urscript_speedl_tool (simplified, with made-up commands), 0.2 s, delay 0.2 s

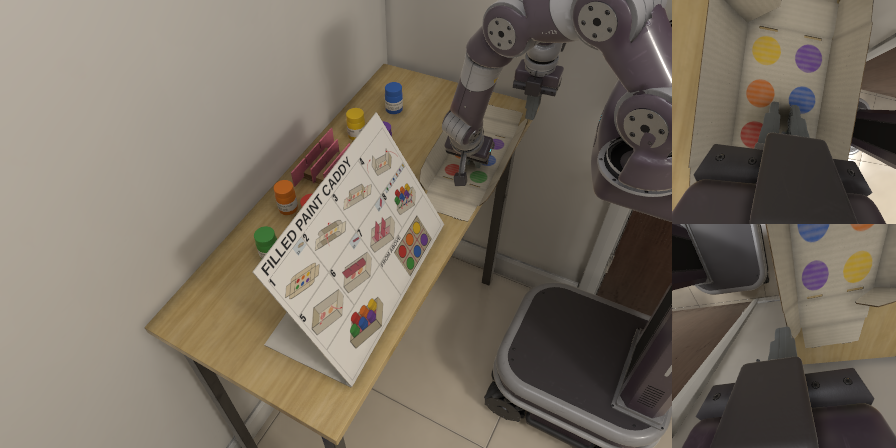R 372 896 1087, 0 100 0, -88 0 47, 0. L 228 950 998, 24 86 45, 87 2 -49, 16. Base. Camera 969, -8 75 65, 99 10 0

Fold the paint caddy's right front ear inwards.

right: speedl(in_tool([-0.020, 0.083, 0.051, 0.00, 0.00, 0.00]), a=5)
right: rq_move(255)
left: speedl(in_tool([0.000, -0.002, 0.001, 0.00, 0.00, 0.00]), a=5)
left: rq_move(211)
set_base([0.000, 0.000, 0.00])
